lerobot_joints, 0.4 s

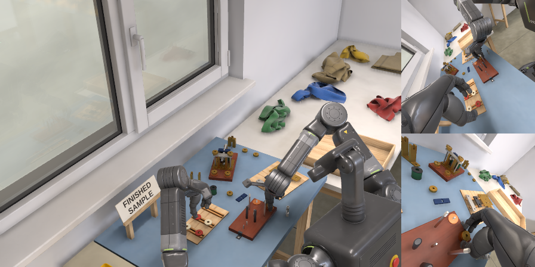R joints 137 11 -113 118 95 -94 147, 420 -61 35, 1 -1 -100, 66 -75 1, 25, tips 14 26 124, 24 67 126, 6 66 124, -10 40 59, -22 40 53. L joints 106 60 -57 97 119 -95 -27, 452 255 190, 0 0 -100, -25 97 0, 39, tips 15 -20 125, 24 -74 125, 7 -74 126, -10 -40 66, -22 -39 59. Torso joints 160. Base. Camera -361 931 1167, 64 -54 -54, -67 -75 -4
{"right_j1.pos": 136.7, "right_j2.pos": 10.8, "right_j3.pos": -112.7, "right_j4.pos": 118.2, "right_j5.pos": 94.8, "right_j6.pos": -93.8, "right_j7.pos": 147.5, "right_grip.pos": 26, "right_thumb_x.pos": 13.8, "right_thumb_y.pos": 26.1, "right_thumb_z.pos": 124.4, "right_index_x.pos": 23.9, "right_index_y.pos": 66.8, "right_index_z.pos": 125.7, "right_middle_x.pos": 6.2, "right_middle_y.pos": 66.2, "right_middle_z.pos": 124.5, "right_ring_x.pos": -9.8, "right_ring_y.pos": 39.6, "right_ring_z.pos": 58.8, "right_little_x.pos": -21.6, "right_little_y.pos": 39.6, "right_little_z.pos": 53.1, "left_j1.pos": 106.1, "left_j2.pos": 60.3, "left_j3.pos": -56.6, "left_j4.pos": 97.2, "left_j5.pos": 118.6, "left_j6.pos": -94.8, "left_j7.pos": -27.4, "left_grip.pos": 41, "left_thumb_x.pos": 15.1, "left_thumb_y.pos": -19.9, "left_thumb_z.pos": 124.9, "left_index_x.pos": 23.8, "left_index_y.pos": -73.7, "left_index_z.pos": 125.5, "left_middle_x.pos": 6.6, "left_middle_y.pos": -74.2, "left_middle_z.pos": 125.6, "left_ring_x.pos": -9.8, "left_ring_y.pos": -40.2, "left_ring_z.pos": 65.8, "left_little_x.pos": -21.6, "left_little_y.pos": -39.1, "left_little_z.pos": 59.3, "t1.pos": 160.1, "forward.pos": 0.0, "left.pos": 0.0, "turn_left.pos": 0.0}

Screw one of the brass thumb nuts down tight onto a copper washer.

{"right_j1.pos": 137.8, "right_j2.pos": 17.4, "right_j3.pos": -112.7, "right_j4.pos": 126.5, "right_j5.pos": 83.4, "right_j6.pos": -85.7, "right_j7.pos": 131.5, "right_grip.pos": 27, "right_thumb_x.pos": 14.0, "right_thumb_y.pos": 26.1, "right_thumb_z.pos": 124.4, "right_index_x.pos": 23.9, "right_index_y.pos": 67.5, "right_index_z.pos": 125.7, "right_middle_x.pos": 6.2, "right_middle_y.pos": 67.2, "right_middle_z.pos": 125.5, "right_ring_x.pos": -9.8, "right_ring_y.pos": 40.6, "right_ring_z.pos": 63.9, "right_little_x.pos": -21.1, "right_little_y.pos": 38.7, "right_little_z.pos": 58.5, "left_j1.pos": 106.3, "left_j2.pos": 60.2, "left_j3.pos": -56.5, "left_j4.pos": 97.2, "left_j5.pos": 118.7, "left_j6.pos": -94.9, "left_j7.pos": -27.3, "left_grip.pos": 41, "left_thumb_x.pos": 14.9, "left_thumb_y.pos": -19.9, "left_thumb_z.pos": 125.0, "left_index_x.pos": 23.8, "left_index_y.pos": -73.8, "left_index_z.pos": 125.5, "left_middle_x.pos": 6.6, "left_middle_y.pos": -74.3, "left_middle_z.pos": 125.6, "left_ring_x.pos": -9.8, "left_ring_y.pos": -40.1, "left_ring_z.pos": 65.2, "left_little_x.pos": -21.5, "left_little_y.pos": -39.3, "left_little_z.pos": 59.5, "t1.pos": 159.3, "forward.pos": 0.0, "left.pos": 0.0, "turn_left.pos": 0.0}
